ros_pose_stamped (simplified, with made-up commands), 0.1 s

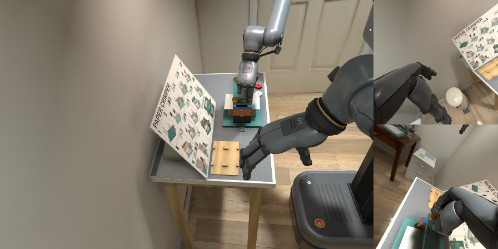R 495 -41 945, 1 2 -100, 31 95 2, 17, tips 16 27 123, 25 60 124, 6 61 124, -14 43 56. L 478 427 1159, 0 -1 -100, -100 -1 0, 96, tips 17 13 122, 29 -106 123, 6 -107 125, -18 -107 121. Base. Camera 564 773 1609, 17 -70 -69, -99 -10 -14
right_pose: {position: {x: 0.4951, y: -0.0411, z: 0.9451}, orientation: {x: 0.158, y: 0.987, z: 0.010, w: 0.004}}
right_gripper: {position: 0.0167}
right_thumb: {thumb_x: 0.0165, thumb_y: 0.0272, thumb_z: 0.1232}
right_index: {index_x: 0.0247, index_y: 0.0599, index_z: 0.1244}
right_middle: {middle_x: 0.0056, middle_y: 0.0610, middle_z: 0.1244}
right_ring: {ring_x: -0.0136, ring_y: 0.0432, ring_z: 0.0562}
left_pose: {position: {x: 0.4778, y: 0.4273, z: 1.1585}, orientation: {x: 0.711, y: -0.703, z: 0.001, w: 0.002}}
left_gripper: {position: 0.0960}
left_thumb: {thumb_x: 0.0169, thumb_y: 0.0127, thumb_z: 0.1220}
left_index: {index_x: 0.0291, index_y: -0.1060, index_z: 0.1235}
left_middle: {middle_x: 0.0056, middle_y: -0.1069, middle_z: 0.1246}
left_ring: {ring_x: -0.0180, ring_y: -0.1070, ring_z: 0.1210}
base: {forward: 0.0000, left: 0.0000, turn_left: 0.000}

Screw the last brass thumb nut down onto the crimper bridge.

right_pose: {position: {x: 0.4958, y: -0.0396, z: 0.9438}, orientation: {x: 0.318, y: 0.948, z: 0.014, w: 0.005}}
right_gripper: {position: 0.0018}
right_thumb: {thumb_x: 0.0189, thumb_y: 0.0396, thumb_z: 0.1203}
right_index: {index_x: 0.0237, index_y: 0.0518, index_z: 0.1217}
right_middle: {middle_x: 0.0056, middle_y: 0.0572, middle_z: 0.1225}
right_ring: {ring_x: -0.0135, ring_y: 0.0433, ring_z: 0.0562}
left_pose: {position: {x: 0.4788, y: 0.4269, z: 1.1582}, orientation: {x: 0.711, y: -0.703, z: 0.001, w: 0.002}}
base: {forward: -0.0001, left: 0.0000, turn_left: -0.001}
